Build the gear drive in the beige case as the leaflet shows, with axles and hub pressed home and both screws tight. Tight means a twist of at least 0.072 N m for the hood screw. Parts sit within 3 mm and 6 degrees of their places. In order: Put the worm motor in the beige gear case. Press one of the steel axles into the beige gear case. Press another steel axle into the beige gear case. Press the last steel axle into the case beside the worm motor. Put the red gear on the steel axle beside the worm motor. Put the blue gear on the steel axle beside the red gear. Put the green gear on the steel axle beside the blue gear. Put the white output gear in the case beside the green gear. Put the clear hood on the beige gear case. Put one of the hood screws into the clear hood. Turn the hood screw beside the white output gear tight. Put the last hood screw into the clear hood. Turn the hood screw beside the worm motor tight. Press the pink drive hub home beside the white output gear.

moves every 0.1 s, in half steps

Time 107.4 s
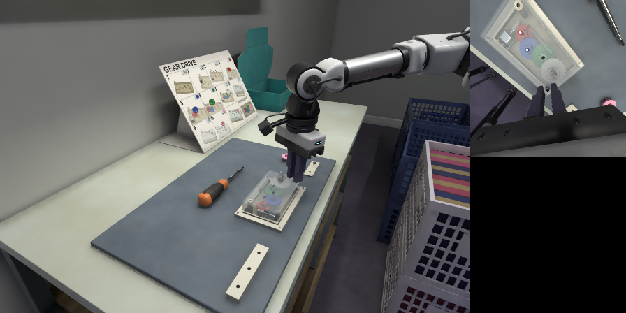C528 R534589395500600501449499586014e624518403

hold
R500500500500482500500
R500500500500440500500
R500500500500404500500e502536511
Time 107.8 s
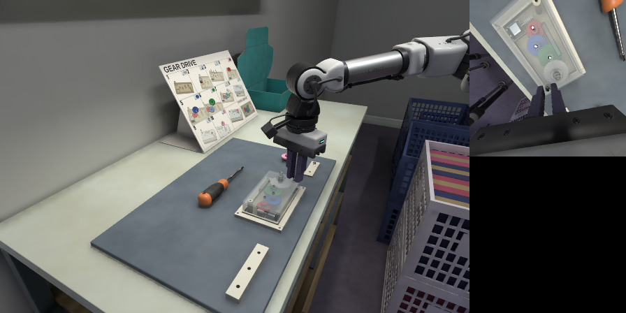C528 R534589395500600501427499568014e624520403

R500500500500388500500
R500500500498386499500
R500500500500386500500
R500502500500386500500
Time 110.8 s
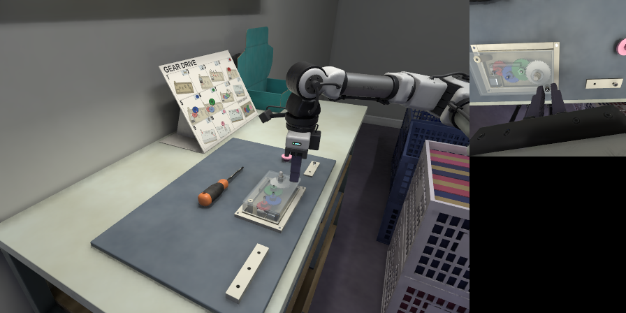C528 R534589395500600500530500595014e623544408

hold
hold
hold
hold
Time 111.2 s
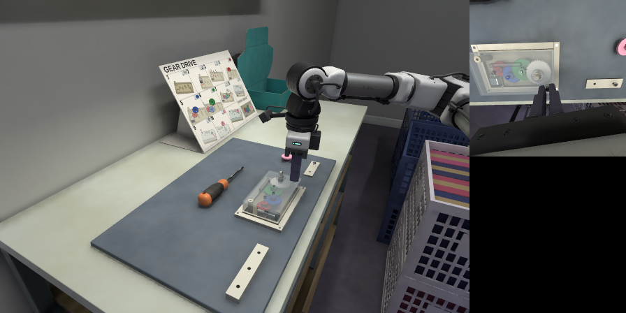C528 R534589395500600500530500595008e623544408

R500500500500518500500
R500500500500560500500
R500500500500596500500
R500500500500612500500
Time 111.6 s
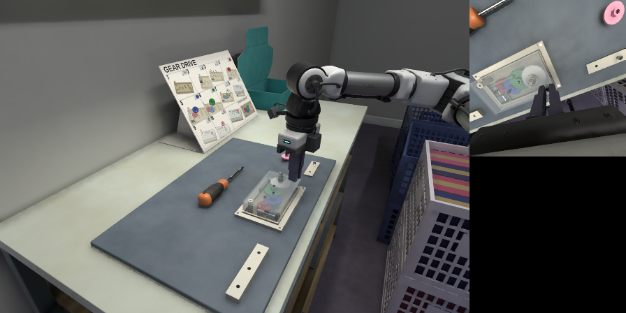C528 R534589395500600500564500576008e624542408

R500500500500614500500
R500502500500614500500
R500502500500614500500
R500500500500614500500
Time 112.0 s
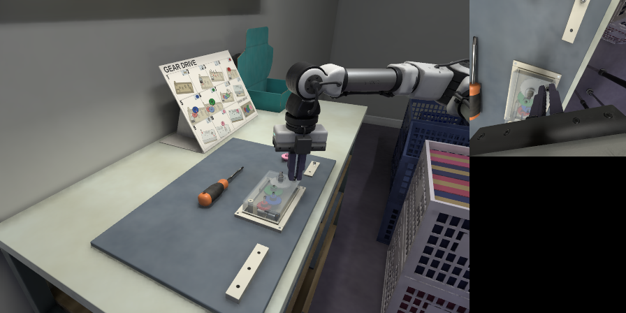C528 R534589395500600501600500503008e624537407

R500502500500614500500
R500502500500612500500
R500502500500612500500
R500502500500614500500
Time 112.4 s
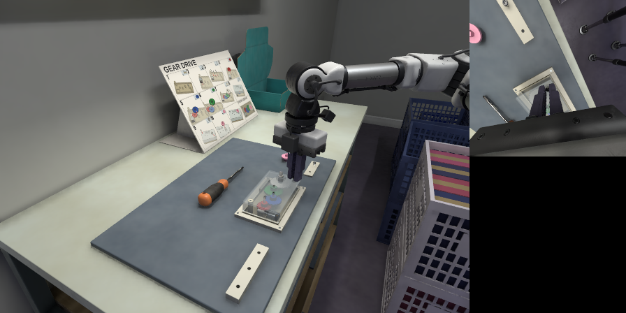C528 R534589395500600500562500421008e624531406

R500502500500614500500
R499502497500614500500
R499502497500614500500
R499502497500614500500
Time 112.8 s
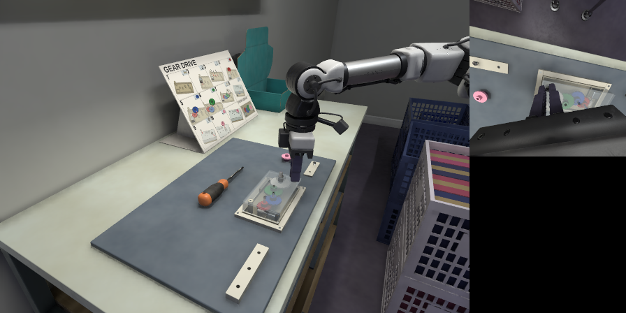C528 R534589395500600501482501402008e624524404

R501502498500614500500
R501502498499614502500e499496497
R499502497500612500500e503504502
R498502499500612500500e500496500
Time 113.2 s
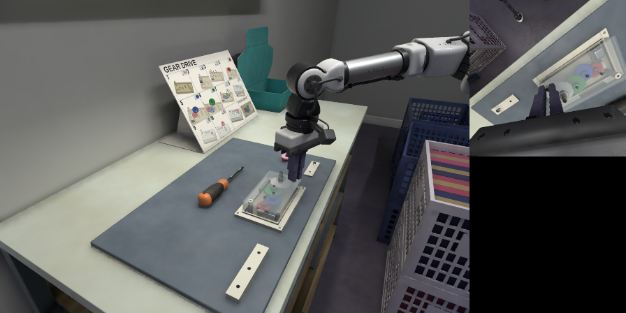C528 R534589395500600501415500447008e624520403

R498502499500614500500e501506503
R498502499499614502500
R498502499499614502500e501510503
R498502499500614500500e502508504
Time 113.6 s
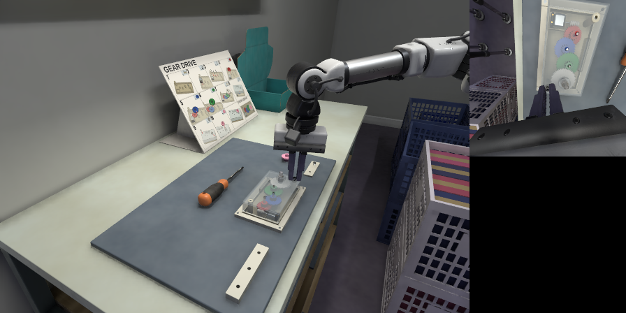C528 R534589395500600501404499528008e624520403

R498502499498614499500
R499502497497614501500
R499502497500596500500
R498502499500552500500
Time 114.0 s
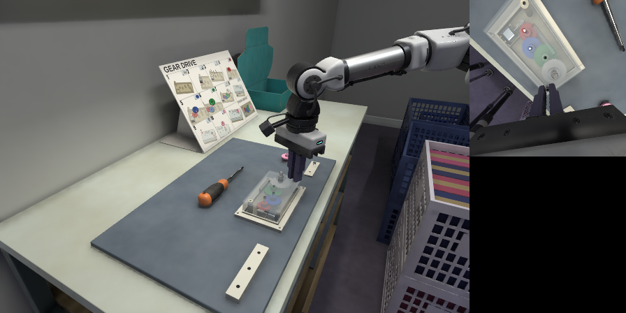C528 R534589395500600501448499585008e624516401

R498502499500516500500
hold
hold
R500500500500500500500
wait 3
R500500500500500500510
R500500500500500500506
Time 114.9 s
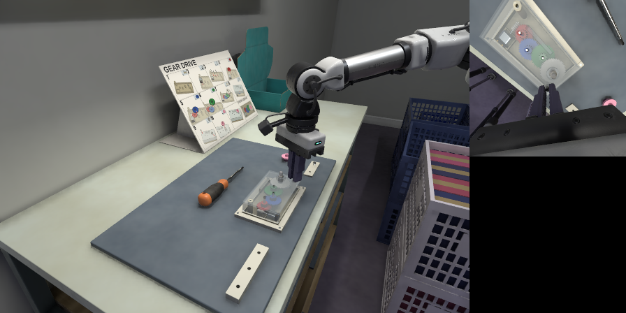C528 R534589395500600501450499587008e623515401

hold
hold
R500500500500488500500
R498500499500448500500
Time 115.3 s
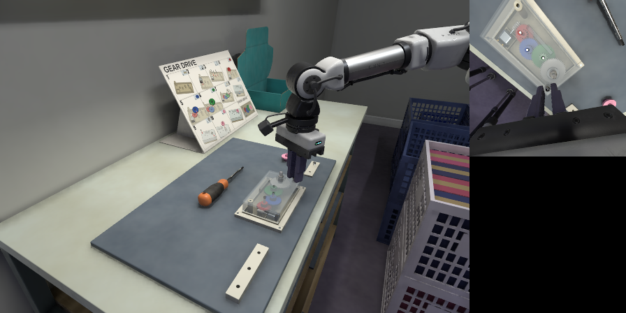C528 R535589395500600501448499585014e623515401

R498502499500408500500
R500502500500390500500
R500500500500386500500
R502500501500386500500e501544513
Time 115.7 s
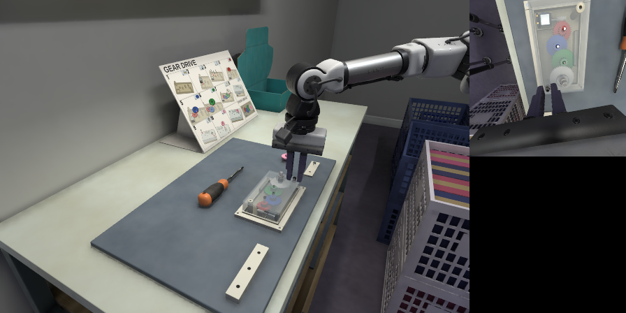C528 R534589395500600501404500527014e624521404

R500500500498386499500
R500500500500388500500
R500500500500388500500
R500500500501386498500
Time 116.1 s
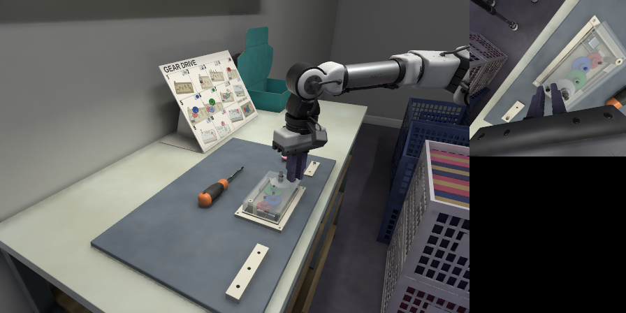C528 R534589395500600500415500447014e624529406

R499500502501386498500
R500500500500386500500
R502500501500386500500
R502500501500386500500
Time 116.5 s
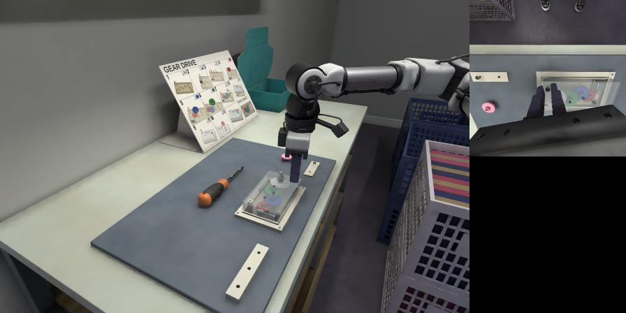C528 R535589395500600501483501402014e624534407

R500500500500388500500e497532505
R498500499500388500500
R500500500501386498500
R500500500501386498500
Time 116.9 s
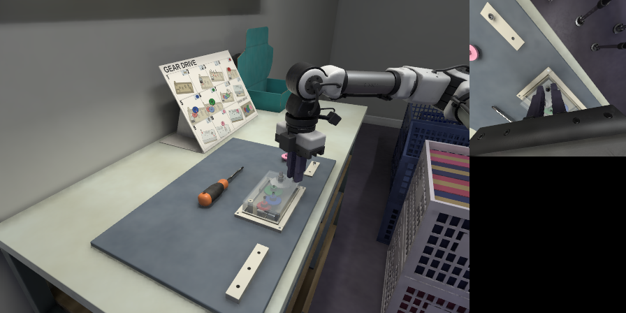C528 R534589395500600501561501421014e623540408

R500500500500386500500
R499500502498386499500
R502500501501388498500
R500500500501388498500e503490499
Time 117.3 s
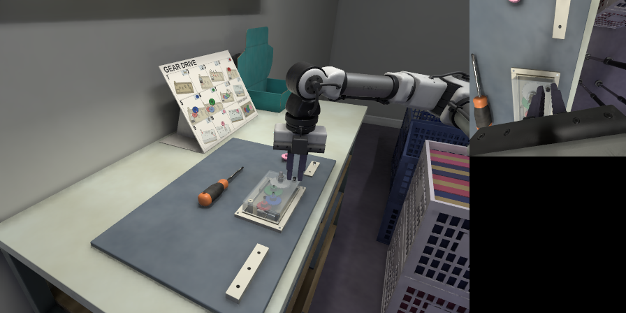C528 R534589395500600501600500492014e623544408

R500500500500386500500
R500498500500386500500
R500500500500386500500
R500500500501386498500
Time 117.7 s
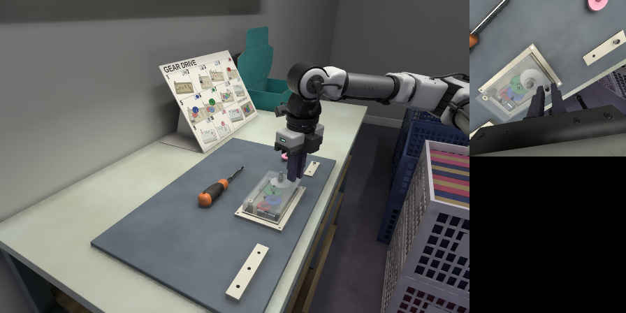C528 R534589395499600501572500569014e624545408

R500500500498398499500
R500500500498438499500
R500500500500478500500
hold
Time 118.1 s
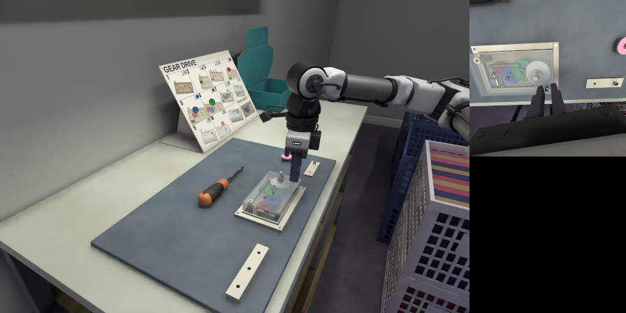C528 R534589395499600500532500595014e623547408

hold
R500500500500500500486
hold
hold
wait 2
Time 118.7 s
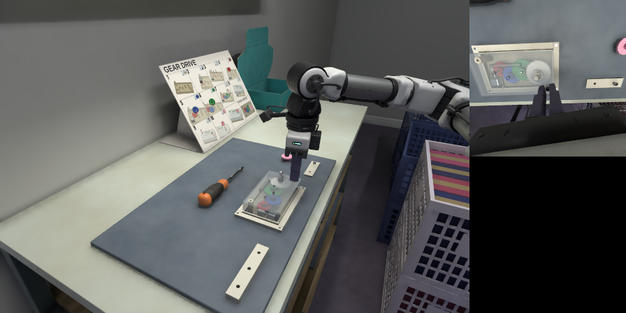C528 R534589395499600500531500595008e623547408

hold
R500502500500512500500
R500502500500552500500
R500502500500592500500
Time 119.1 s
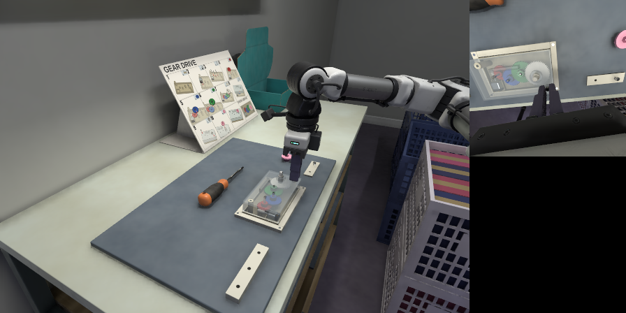C528 R534589395499600501546500589007e623546408

R500502500498610499500
R500502500498612499500
R500502500500614500500
R500502500500614500500
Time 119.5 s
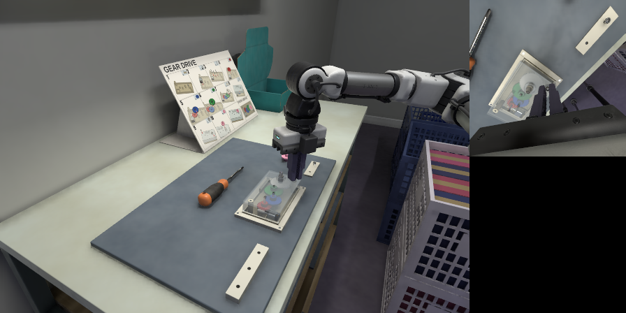C528 R534589395500600501596500527007e624542408

R500502500499614502500
R500502500499614502500
R500502500500614500500
R500502500498612499500
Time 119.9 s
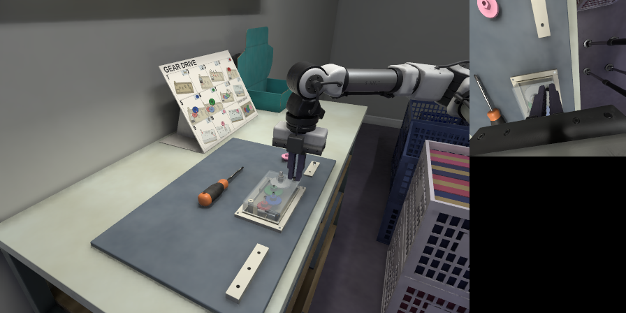C528 R534589395499600501584501446007e624537407

R500502500497612501500
R500502500500614500500
R500502500500614500500
R500502500500614500500
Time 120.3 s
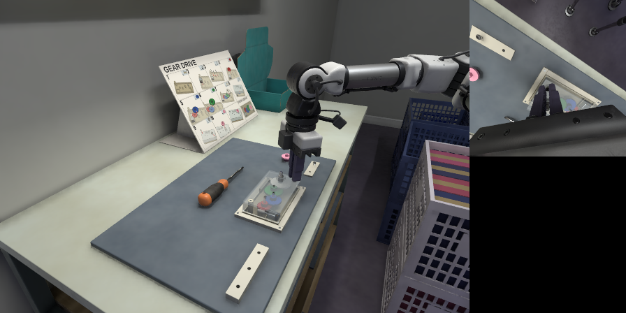C528 R534589395499600500517500401007e625531406

R500502500498614499500
R500502500498614499500
R500502500500614500500
R501502498500614500500
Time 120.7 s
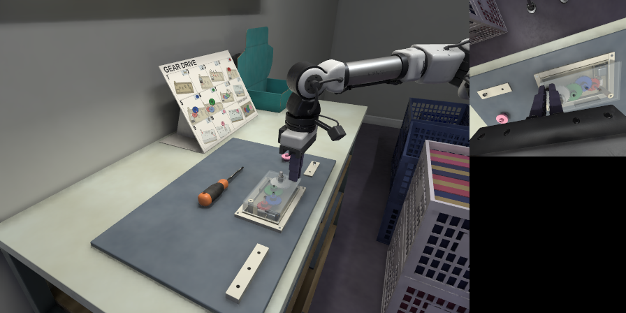C528 R534589396499600500438500422007e625524404

R501502498500612500500
R500502500498612499500e498498499
R498502499498614499500e501506503
R498502499498614499500e499500502
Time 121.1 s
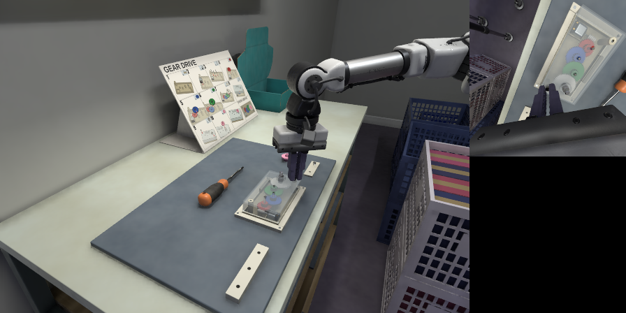C528 R535589396499600500401499483007e625521403

R498502499500614500500e501504503
R500502500500614500500
R498502499499614502500
R498502499499604502500e495472489
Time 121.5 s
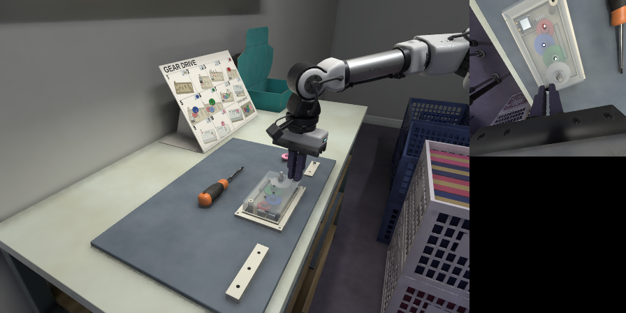C528 R535589396499600501429499570007e624518402

R498502499498562499500
R498502499498522499500
hold
hold
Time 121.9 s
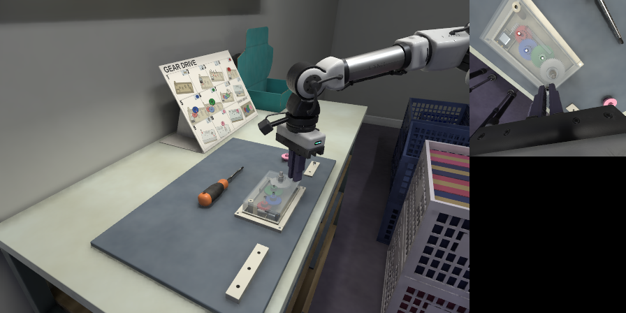C528 R535589396500600501451499587007e624515401

R498502499500498500510
R498502499500498500506
hold
hold
R500500500499488502500
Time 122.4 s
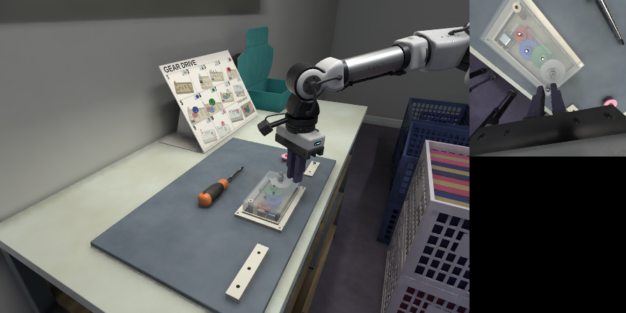C528 R534590395500600501451499587013e623516401

R502500501499448502500
R502500501500408500500
R500500500503390499500
R500500500502386501500
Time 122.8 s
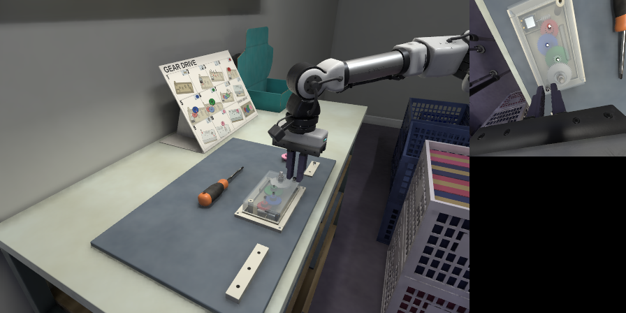C528 R534589395499600500418500557013e624521403

R500500500500386500500e501542513
R499500502500386500500
R499500502501386498500
R500500500501388498500
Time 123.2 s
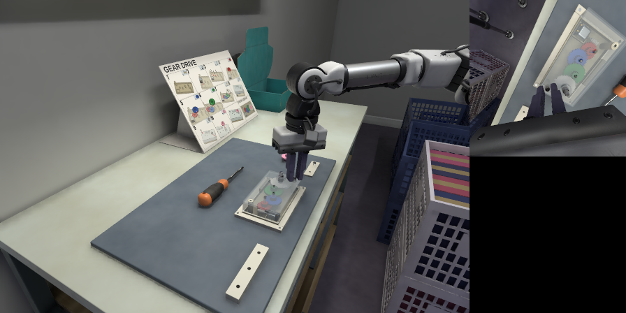C528 R534590396500600500406500466013e624528405

R500500500500388500500
R502500501500386500500
R500500500500386500500
R500500500500386500500
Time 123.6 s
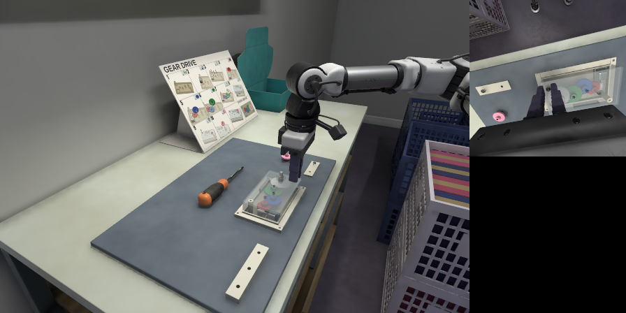C528 R535589396500600500462500408013e624534407

R500500500502386501500e497532505
R500500500502386501500
R500500500500386500500
R500500500501386498500
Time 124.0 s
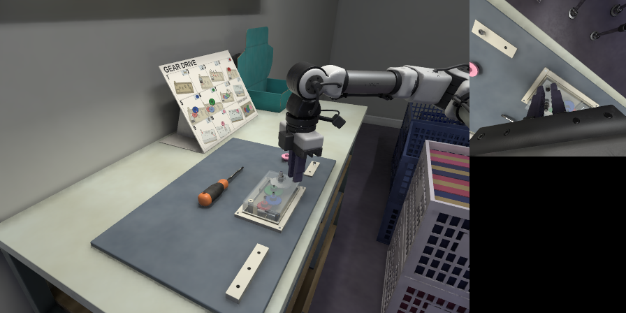C528 R535589395500600501543501410013e624540408

R500500500501386498500
R500500500500386500500
R500500500500388500500
R502500501501386498500e500500500
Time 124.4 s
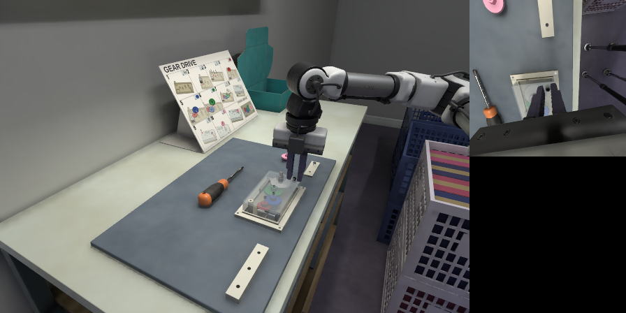C528 R535589395499600501596501472013e624544408

R500500500501386498500e498486499
R500500500500386500500
R500500500500386500500
R500500500500386500500
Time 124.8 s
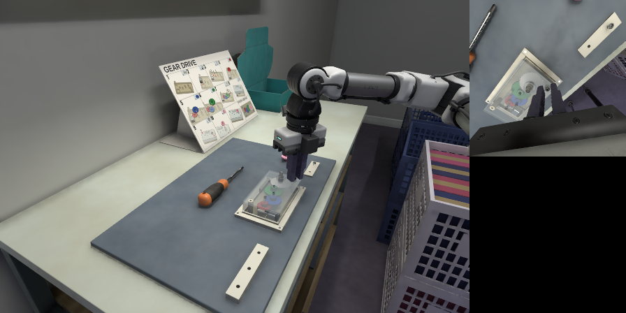C528 R535589395499600501585500553013e624544408

R500500500501386498500
R500500500501398498500
R500500500500438500500
R500500500500478500500
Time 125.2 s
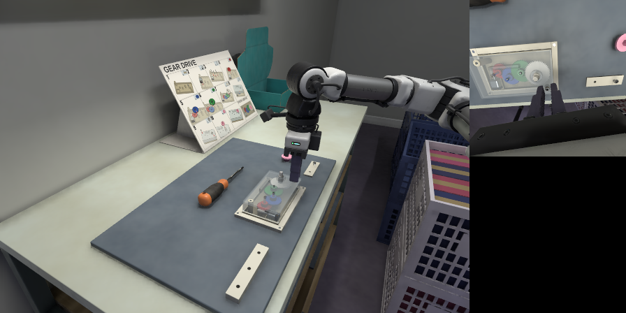C528 R535589395499600501533500594013e623547408

hold
hold
R500502500500500500487
hold
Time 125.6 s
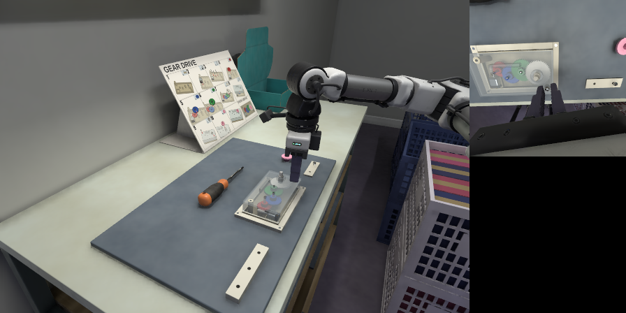C528 R535589395499600501531499595013e623547408

hold
hold
hold
hold
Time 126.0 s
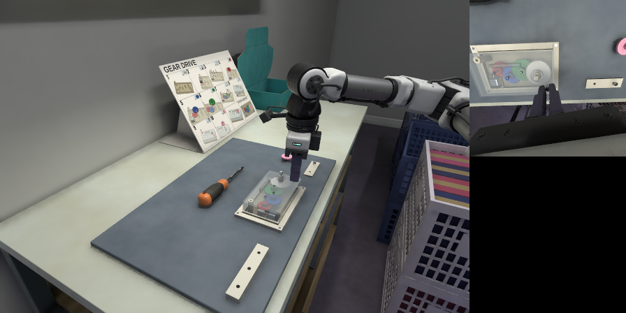C528 R535589395499600501531499595008e623547408

R500500500500510500500e501484498
R500500500500552500500e506450494
R500500500499592502500
R500500500499610502500
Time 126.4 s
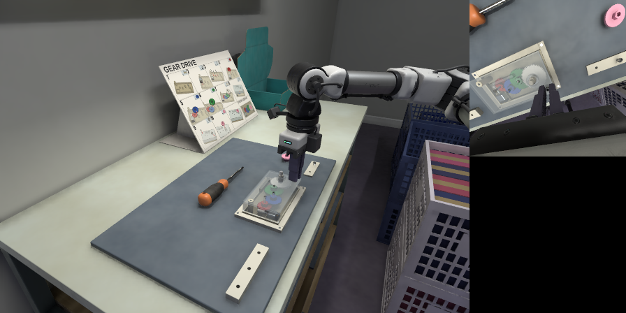C528 R535590395499600501570500571008e624540408

R500500500497612501500
R500500500497614501500
R500500500500614500500
R500500500500614500500
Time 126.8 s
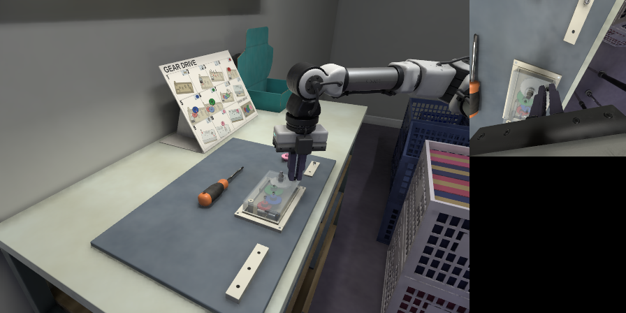C528 R535590396499600501600501496008e625535407

R500500500499614502500
R500500500499614502500
R500500500500614500500e502482497
R500500500500614500500
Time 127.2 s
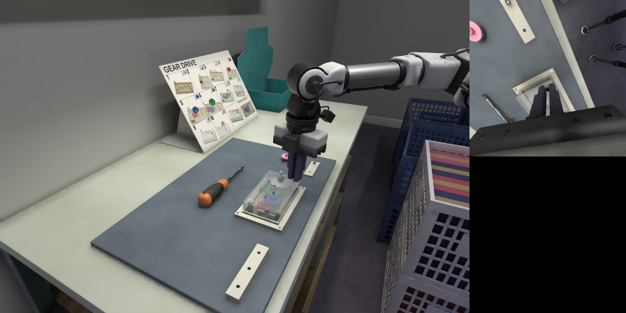C528 R534590396499600501564501423008e625530406

R500500500499612502500
R500500500499612502500
R500500500500614500500
R500500500498614499500
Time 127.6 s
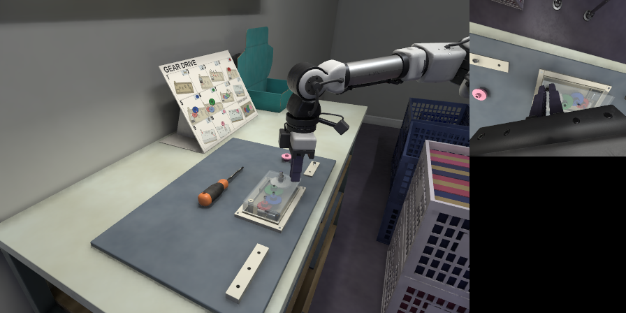C528 R535590396499600501486501401008e625524404

R501500498497614501500
R501500498499614502500e497484493
R501500498500614500500e497502501
R500500500498614499500e498514506
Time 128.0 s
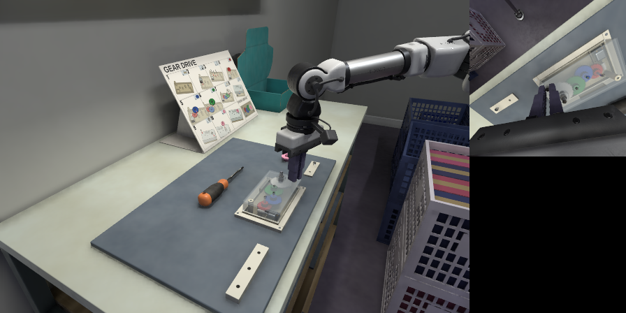C528 R535590396499600501423500436008e625520403

R500500500498614499500
R500500500500614500500e499504502
R498500499500614500500e501508503
R498500499499614502500
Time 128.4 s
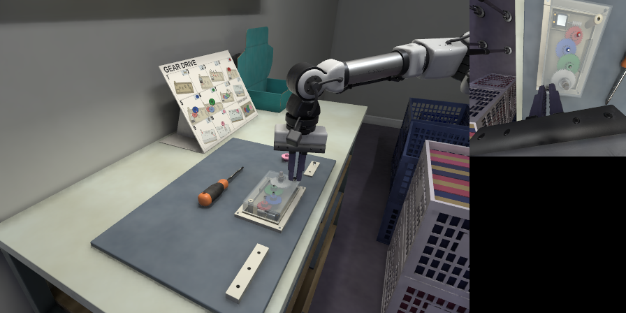C528 R535590396500600501401500515008e624521403

R500500500499614502500e502504501
R500500500500614500500e501506503
R500500500500602500500
R500500500500562500500
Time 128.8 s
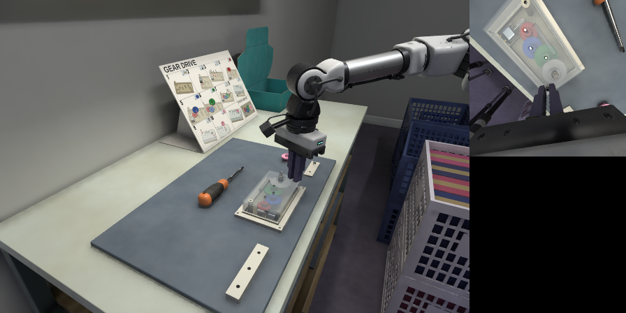C528 R535590396500600501442499582008e624519403

hold
R500500500
R500500500500500500500
hold
R500500500500500500510
R500500500500500500506
hold
